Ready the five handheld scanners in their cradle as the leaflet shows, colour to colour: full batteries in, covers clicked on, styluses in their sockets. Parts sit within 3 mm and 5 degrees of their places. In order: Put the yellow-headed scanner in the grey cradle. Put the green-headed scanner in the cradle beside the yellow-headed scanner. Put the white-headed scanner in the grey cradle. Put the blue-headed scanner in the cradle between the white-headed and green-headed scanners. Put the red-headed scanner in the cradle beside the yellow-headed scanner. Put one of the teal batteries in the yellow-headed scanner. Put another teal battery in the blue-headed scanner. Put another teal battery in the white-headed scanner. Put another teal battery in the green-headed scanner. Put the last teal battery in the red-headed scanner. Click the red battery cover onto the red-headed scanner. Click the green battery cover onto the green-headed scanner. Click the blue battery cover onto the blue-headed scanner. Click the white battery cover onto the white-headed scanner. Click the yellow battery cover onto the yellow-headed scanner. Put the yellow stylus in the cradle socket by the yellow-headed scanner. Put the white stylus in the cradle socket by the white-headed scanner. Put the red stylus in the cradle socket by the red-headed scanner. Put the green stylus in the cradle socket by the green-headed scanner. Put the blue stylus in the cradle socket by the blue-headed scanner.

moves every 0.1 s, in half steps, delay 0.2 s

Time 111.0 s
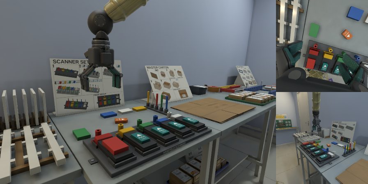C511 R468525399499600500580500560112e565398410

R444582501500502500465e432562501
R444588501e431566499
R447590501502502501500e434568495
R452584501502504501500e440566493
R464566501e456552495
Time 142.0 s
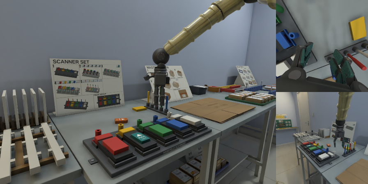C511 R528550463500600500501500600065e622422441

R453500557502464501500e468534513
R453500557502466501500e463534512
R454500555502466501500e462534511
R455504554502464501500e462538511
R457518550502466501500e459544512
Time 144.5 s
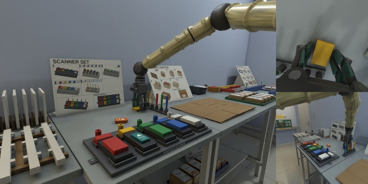C511 R506567490500600500444499583065e600447448

hold
hold
R500496497
R498478496500502500500
R500458490500504500500
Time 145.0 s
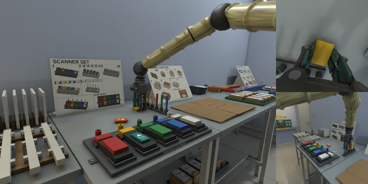C511 R506566490500600500444500583049e600447448

R500448463500514500500e520462493
R499450434500524500500
R498464419500530500500
R498480409498534499500
R499492404498536499500
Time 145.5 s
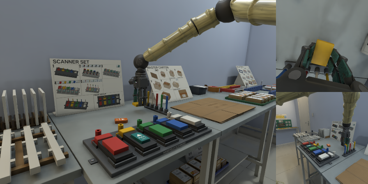C511 R506555478499600501458499591049e604435445

R499494407498536499500e489458482
R499494407498536499500e487460480
R499494407498536499500e481456476
R499494404498536499500e475456474
R499492404500536500500e472456471
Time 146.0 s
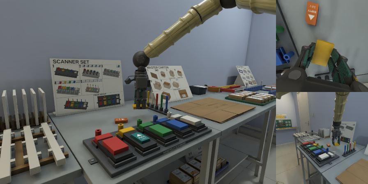C511 R506554452499600501492499600049e600422439

R498494406500536500500
R499494407498536499500
R499494407498536499500
R497492408500536500500e458456456
R499494407500536500500e456458455
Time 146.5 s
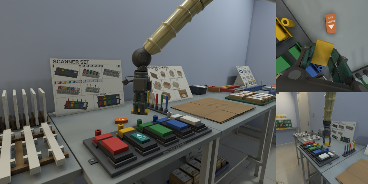C511 R505552429499600501524500597049e592411431

R499494407497536500500e451456449
R499494407497536500500e447456441
R499494407500536500500e445458437
R498494406500536500500e444458431
R499494407498534499500e442462427
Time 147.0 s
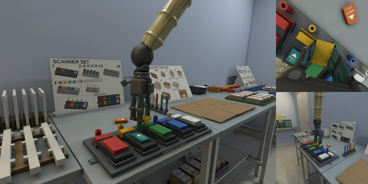C511 R505551400499600501559500581049e574396412

R499498414498532499500e445466427
R498502426499528502500e450474433
R498510449499520502500
R499514474498510499500
R502512491498504499500
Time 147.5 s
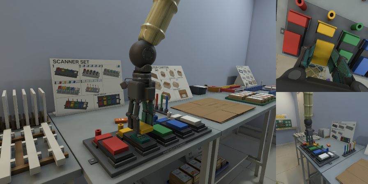C511 R505551379499600501579500562049e559387393

R500506497
hold
hold
hold
hold
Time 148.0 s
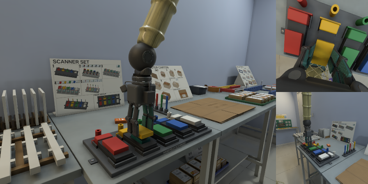C511 R505553377500600500580500560049e557388392

R500504500
R500510500
R500514500
R500516500
R500514500
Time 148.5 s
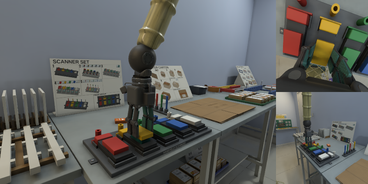C511 R505555377500600500580500560049e556389392

R500512500
R500514500
R500516500
R500518500
R500522500
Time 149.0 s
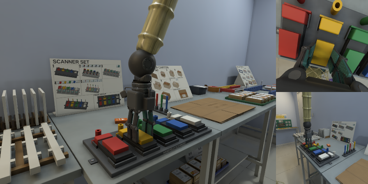C511 R505558377499600500580501560049e552391391

R500524500
R500522500
R500506500500500500500
R500492500e510494503
R498486499e514492505
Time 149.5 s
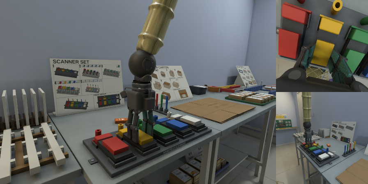C511 R505558377499600500580501560049e552391390

R500484497e512492504
R500490500
hold
R500498500
hold
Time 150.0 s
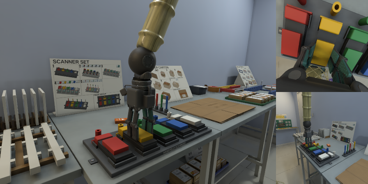C511 R505556377499600500580501560049e554390391

hold
hold
hold
R500506500
R501514498500500500513
R500512497
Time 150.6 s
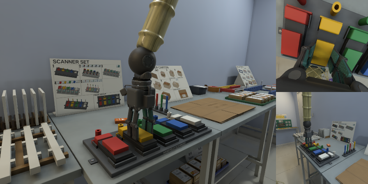C511 R505556377499600500580501560049e554390391

hold
hold
R502496501
R499484504
R502472511500498500466
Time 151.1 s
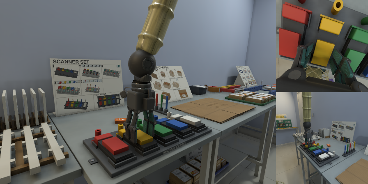C511 R505558377499600500580501560062e552391391

R504468538500494500500
R507472568500488500500e568506563
R507480590500484500500e579518579
R507486600500482500500e579526581
R508486603500482500500e577528575
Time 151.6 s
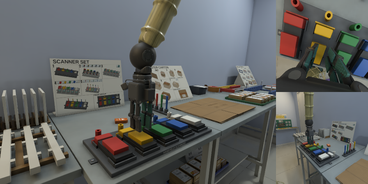C511 R505551386499600500577501564027e563389399

R511484603501482498500e575530566
R511486603501482498500
R509486604502480501500
R508486603502480501500
R508484603501482498500e558536543
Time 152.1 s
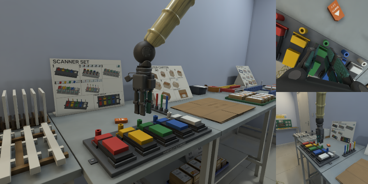C511 R508547417500600500563501578028e589399422

R508484603501482498500e554538541
R509486604502482501500e548536536
R508486603502482501500e540534530
R506486602502482501500e532536527
R506484602502480501500e528536526
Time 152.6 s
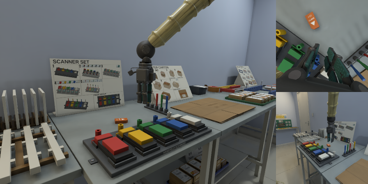C511 R511543444499600500549501587028e602408431

R508484603501480498500e524536525
R509486604501482498500
R507486605502482501500
R506486602502482501500
R507486600503482500500e501540518
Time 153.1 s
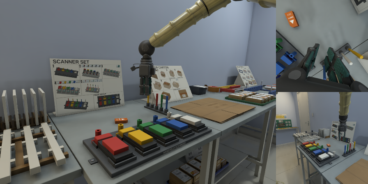C511 R513539473500600499532501595028e610418439

R507488595503482500500
R507496585502484501500
R504504555502490501500
R501512526
R498510509
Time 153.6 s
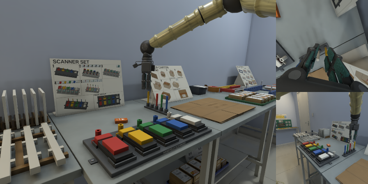C511 R516536502499600500515501599028e610430444

hold
hold
hold
R500498497500498500500
hold
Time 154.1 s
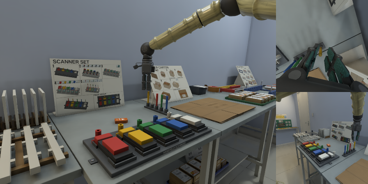C511 R516538504499600500514500599028e609431444

hold
R498500499
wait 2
R497498498
hold
R498500499
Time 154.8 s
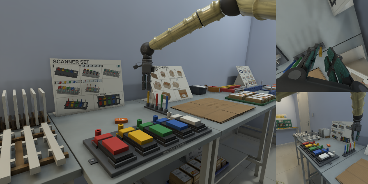C511 R516538504499600500513500599028e609431444

hold
hold
R501510498501502498500
R500522497
R500532497
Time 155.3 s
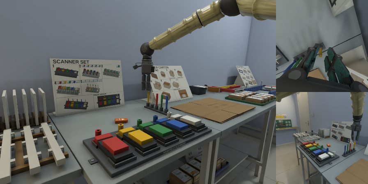C511 R516538504499600500514500599028e608432444

R500538500
R500532500
R498520499e502514504
R500508497
hold
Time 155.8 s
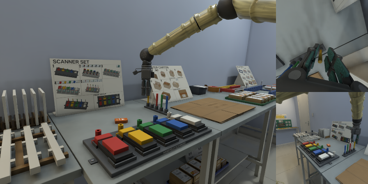C511 R516547504500600501514499599028e606436446

hold
R500500500500500500472
hold
hold
hold
R500488497
